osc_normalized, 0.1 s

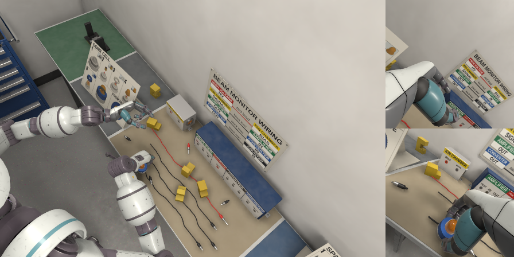R 507 -113 916, -1 1 -100, 97 -24 -1, 47, tips 20 23 153, 34 90 154, 9 90 154. L 636 -65 1154, 9 -98 -19, -100 -9 0, 29, tips 21 -24 153, 22 -92 155, 9 -54 92. Camera 116 -538 2293, 46 21 -86, 53 -85 8

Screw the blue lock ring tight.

[0.000, 0.000, 0.000, -0.012, 0.000, -0.019, 0.46, 0.000, 0.000, 0.000, 0.000, 0.000, 0.000, 0.000, 0.000, 0.000, 0.000, 0.000, 0.000, 0.000, 0.000, 0.000, 0.50, 0.000, 0.000, 0.000, 0.000, 0.000, 0.000, 0.000, 0.000, 0.000]
